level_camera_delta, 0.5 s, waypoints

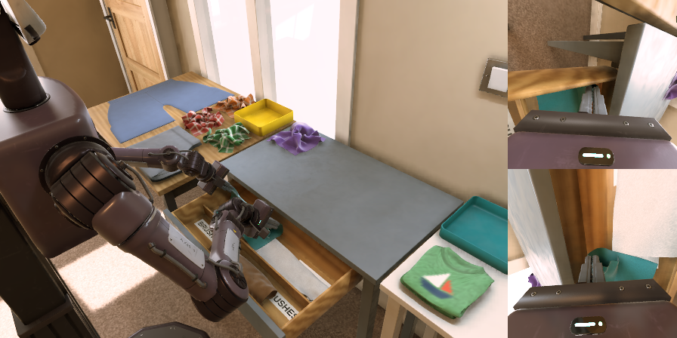R -18 866 861, 54 73 42, -57 69 -45, 2. L -178 858 1057, 45 83 34, 65 -56 51, 3. Base. Camera 1613, -6 59 80, 100 10 0

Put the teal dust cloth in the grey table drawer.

R487509489492500512502 L490512492492500509501 B500500500
